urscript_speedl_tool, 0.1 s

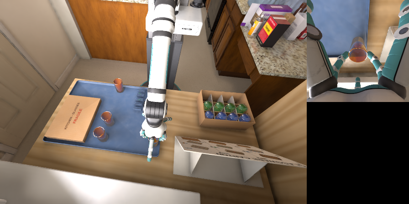R 14 656 249, 0 100 0, 44 0 -90, 158, tips 0 -118 127, 111 -36 129, 21 28 152, -69 95 129, -32 -11 151. Base. Camera 1552, 1 83 56, 100 -2 0

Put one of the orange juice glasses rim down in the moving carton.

speedl(in_tool([0.007, -0.009, -0.098, 0.00, 0.00, 0.00]), a=5)
rq_move(0)
set_thumb([0.000, 0.000, 0.000])
set_index([0.000, 0.000, 0.000])
set_middle([-0.013, -0.003, 0.006])
set_ring([0.000, 0.000, 0.000])
set_little([0.000, 0.000, 0.000])
set_base([0.000, 0.000, 0.00])
